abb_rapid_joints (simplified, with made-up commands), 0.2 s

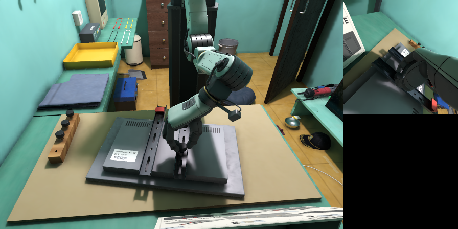R joints -20 30 77 -39 -108 85, 667 78 106, 0 0 -100, 21 -98 0, 18, tips 19 37 148, 30 75 149, 8 74 149, -14 52 67. Torso joints 684. Base. Camera 1128 142 595, -76 -16 -62, -20 98 -1
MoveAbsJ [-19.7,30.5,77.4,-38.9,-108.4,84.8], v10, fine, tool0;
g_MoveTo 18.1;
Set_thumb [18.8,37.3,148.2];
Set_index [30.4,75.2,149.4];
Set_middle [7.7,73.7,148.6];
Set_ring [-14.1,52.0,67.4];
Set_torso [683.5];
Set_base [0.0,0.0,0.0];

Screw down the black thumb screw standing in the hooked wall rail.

MoveAbsJ [-19.5,30.0,78.3,-38.9,-107.8,83.3], v20, fine, tool0;
g_MoveTo 3.7;
Set_thumb [19.8,42.3,147.2];
Set_index [30.4,73.2,149.4];
Set_middle [7.7,72.8,148.6];
Set_ring [-14.2,51.7,68.0];
Set_base [0.1,0.0,0.0];
